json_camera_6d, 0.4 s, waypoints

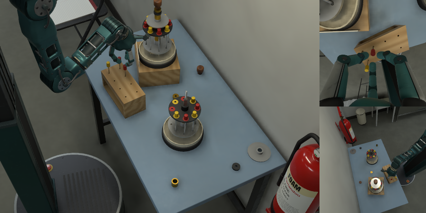R -143 -189 1810, -1 62 79, -41 71 -57, 24, tips 0 -20 152, 18 10 153, -18 10 153. Base. Camera 1503, 1 -62 -79
{"arm": {"position": [-0.143, -0.189, 1.810], "rotation": [0.913, 0.327, -0.244, -0.408, 0.714, -0.569], "gripper": 0.024, "thumb": [0.000, -0.020, 0.152], "index": [0.018, 0.010, 0.153], "middle": [-0.018, 0.010, 0.153]}, "base": [0.000, 0.000, 0.000]}

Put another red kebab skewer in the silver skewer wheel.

{"arm": {"position": [-0.144, -0.171, 1.832], "rotation": [0.913, 0.326, -0.244, -0.408, 0.715, -0.568], "gripper": 0.012, "thumb": [0.000, -0.014, 0.153], "index": [0.012, 0.007, 0.153], "middle": [-0.012, 0.007, 0.153]}, "base": [0.000, 0.000, 0.000]}
